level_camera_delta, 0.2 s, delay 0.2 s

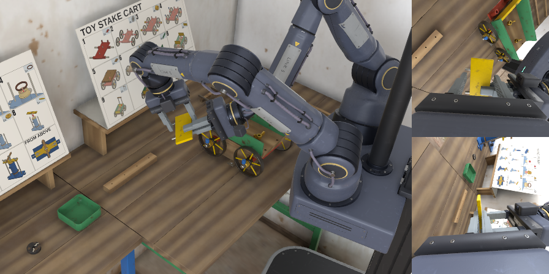R 8 946 1170, -90 43 -4, -43 -90 -2, 6. L -11 943 1198, 42 91 2, 90 -42 5, 62. Base. Camera 1967, 4 64 77, 100 -6 0

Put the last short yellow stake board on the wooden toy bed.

R507489504499505494494 L488474499 B500500500
